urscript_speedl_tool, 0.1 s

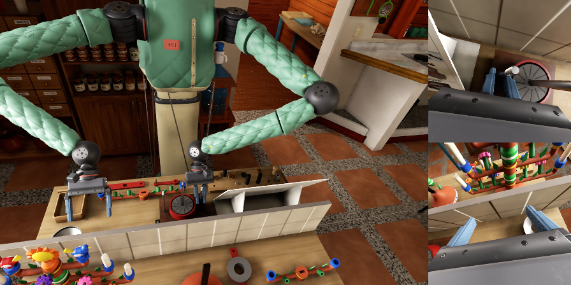R -354 758 469, 14 71 -69, -98 0 -20, 110. L 17 850 621, 12 82 -56, -98 0 -20, 19. Base. Camera 975, 6 65 76, 100 -9 0

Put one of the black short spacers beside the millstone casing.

speedl(in_tool([0.000, 0.000, 0.000, 0.00, 0.00, 0.00]), a=5) # right
rq_move(0) # right
speedl(in_tool([-0.010, 0.009, 0.018, 0.00, 0.00, 0.00]), a=5) # left
rq_move(233) # left
set_base([0.000, 0.000, 0.00])
